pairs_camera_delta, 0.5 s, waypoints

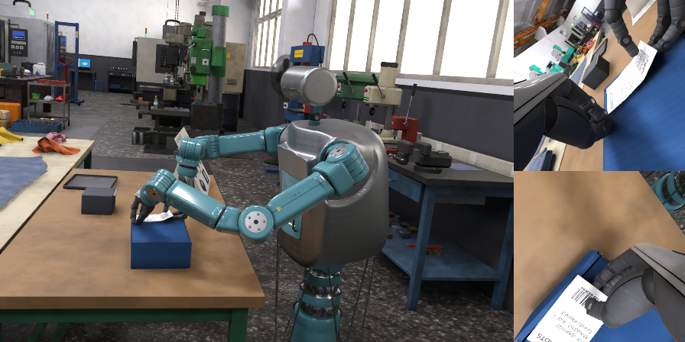R -287 133 1595, -73 68 -5, 63 70 33, 8, tips 16 38 121, 21 61 123, 5 61 122. L -361 153 1500, -38 85 37, 39 51 -77, 0, tips 13 -45 122, 23 -51 126, 3 -51 125. Base. Camera 577, 9 -98 -20

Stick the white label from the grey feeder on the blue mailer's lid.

R: position x=-2 y=+5 z=+1 rotation rx=+0.1 ry=+0.1 rz=+0.2 grip=+17 thumb thumb_x=-1 thumb_y=-9 thumb_z=+3 index index_x=+1 index_y=+8 index_z=+3 middle middle_x=-1 middle_y=+8 middle_z=+4 | L: position x=+35 y=+6 z=+10 rotation rx=-6.7 ry=-0.1 rz=-7.3 grip=+1 thumb thumb_x=+5 thumb_y=-23 thumb_z=-12 index index_x=-3 index_y=+19 index_z=-10 middle middle_x=+1 middle_y=+9 middle_z=-5 | base forward=+0 left=+0 turn_left=+0.0
